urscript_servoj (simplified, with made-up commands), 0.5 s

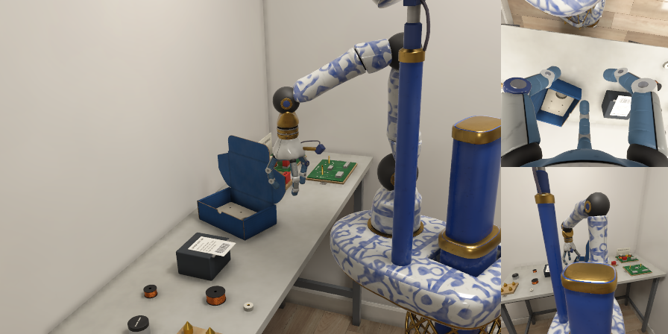R joints -40 -6 5 123 0 63 -45, 273 215 1060, 0 -2 -100, 0 100 -2, 70, tips 0 -48 147, 35 20 146, -35 20 146. Torso joints 528. Base. Camera -729 1224 1691, 70 -61 -37, -67 -74 -6
servoj([-0.6949, -0.1064, 0.0957, 2.1513, -0.0003, 1.1078, -0.7794])
rq_move(129)
set_thumb([0.000, -0.048, 0.147])
set_index([0.035, 0.020, 0.146])
set_middle([-0.035, 0.020, 0.146])
set_torso([0.528])
set_base([0.000, 0.000, 0.0000])

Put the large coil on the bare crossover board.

servoj([-0.8557, 0.2465, 0.2457, 1.8970, -0.0833, 1.0031, -0.4390])
rq_move(123)
set_thumb([0.000, -0.045, 0.147])
set_index([0.039, 0.022, 0.146])
set_middle([-0.039, 0.022, 0.146])
